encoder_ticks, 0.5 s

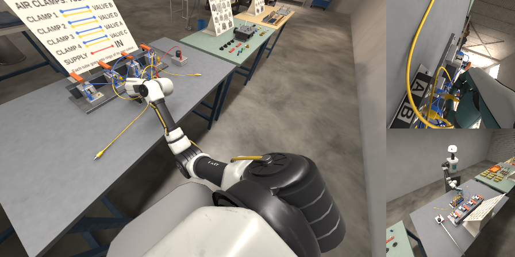R joints 37 -2 96 28 -61 -100, 704 -157 77, 90 -19 -40, 21 98 0, 2, tips 17 34 107, 18 56 108, 6 45 62, -10 44 55, -22 42 50. Torso joints 266. Base. Camera 102 -48 504, 43 -38 -82, -59 -80 6
2467,2021,3141,2361,1352,907,2,17,34,107,18,56,108,6,45,62,-10,44,55,-22,42,50,266,0,0,2048

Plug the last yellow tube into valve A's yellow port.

2443,2030,3136,2401,1409,892,0,18,45,101,20,46,102,6,45,62,-10,44,55,-22,42,50,266,0,0,2048
